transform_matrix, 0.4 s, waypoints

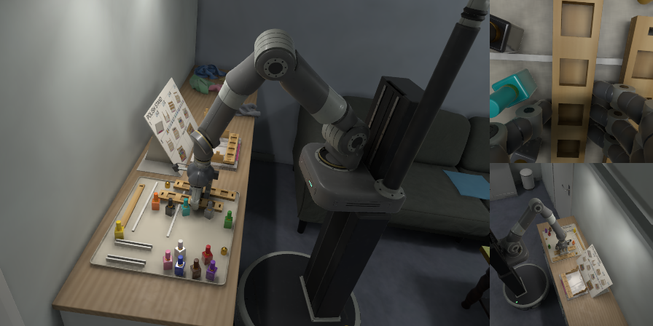R 519 -71 809, 4 -4 -100, -20 -98 3, 43, tips 0 -35 177, 30 32 178, 0 31 179, -30 31 178. Base. Camera 558 920 1687, -16 -81 -57, -99 10 13
matrix: 0.980 -0.197 0.039 0.519 -0.196 -0.980 -0.036 -0.071 0.045 0.028 -0.999 0.809; gripper: 0.043; thumb: 0.000 -0.035 0.177; index: 0.030 0.032 0.178; middle: 0.000 0.031 0.179; ring: -0.030 0.031 0.178
base: 0.000 0.000 0.000

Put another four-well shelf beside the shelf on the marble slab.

matrix: 0.980 -0.197 0.038 0.519 -0.196 -0.980 -0.038 -0.072 0.045 0.030 -0.999 0.814; gripper: 0.026; thumb: 0.000 -0.011 0.168; index: 0.030 0.021 0.175; middle: 0.000 0.019 0.174; ring: -0.030 0.020 0.175
